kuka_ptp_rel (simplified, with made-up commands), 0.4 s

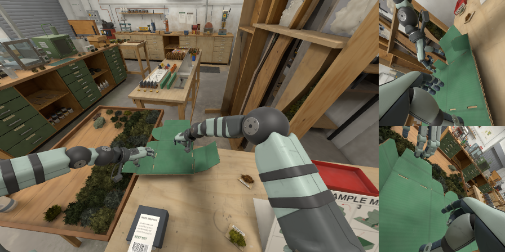R joints 117 -6 24 78 -6 -12 -41, 572 48 97, 0 -1 -100, 56 83 -1, 49, tips 13 -3 104, 12 81 105, 5 37 62, -8 34 56. L joints 126 65 34 119 16 -3 -99, 476 216 115, 19 -7 -98, -55 82 -17, 66, tips 12 0 105, 18 -78 106, 3 -79 105, -10 -79 102. Torso joints 806. Base. Head 0 43. Camera 139 2 664, 73 0 -68, 0 -100 0

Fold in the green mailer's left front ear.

R: PTP_REL {A1 -1.56, A2 -0.63, A3 -0.29, A4 -2.25, A5 -1.19, A6 -1.31, A7 -1.83}
L: PTP_REL {A1 1.80, A2 16.77, A3 -5.59, A4 9.38, A5 -2.25, A6 4.43, A7 -17.07}
